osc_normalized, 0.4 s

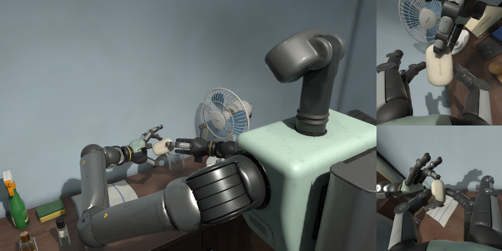R 632 54 233, 72 69 -2, 59 -62 -52, 22, tips 0 -22 144, 23 88 141, 0 18 146, -23 88 141. L 649 93 223, 21 -95 -23, -56 8 -83, 52, tips 0 36 145, 23 -78 145, 0 -34 147, -23 -78 145. Camera -347 547 841, 78 -45 -43, -51 -86 -2

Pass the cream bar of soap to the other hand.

[-0.016, -0.054, 0.013, -0.009, 0.007, -0.007, 0.88, 0.000, 0.000, 0.000, 0.000, 0.000, 0.000, 0.000, 0.000, 0.000, 0.000, 0.000, 0.000, -0.007, 0.034, 0.004, 0.000, 0.000, 0.000, -0.03, 0.000, 0.057, -0.001, 0.000, -0.043, -0.021, 0.000, -0.063, 0.005, 0.000, -0.043, -0.021]
